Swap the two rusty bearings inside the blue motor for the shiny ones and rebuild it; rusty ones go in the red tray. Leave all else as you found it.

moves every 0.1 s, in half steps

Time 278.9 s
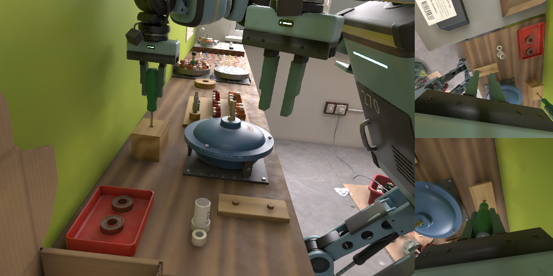C524 R471552430500600500400500510027e532502477 L526532351500600500416500555022e564490285

R500422500
R501418497
R501422497500498500500
R505432496500494500500
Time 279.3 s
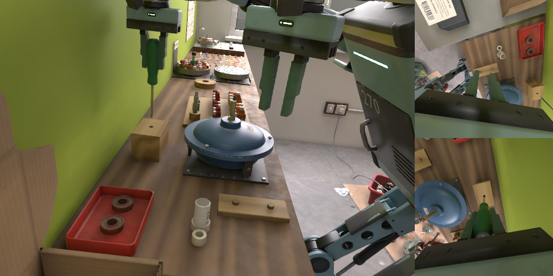C524 R471535430500600500400500509027e534494473 L526532351500600500416500555022e564490285

R516448486500480500500
R533466472500462500500
R553488457500438500500
R568502445500418500500
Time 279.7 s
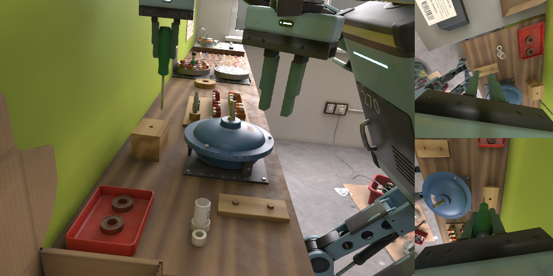C524 R478529424500600500402500481027e535490473 L526532351500600500416500555022e564490285

R575510441499406498500
R578512442499402498500
R577510447499398498500e499502504
R572506457500400500500e501496504
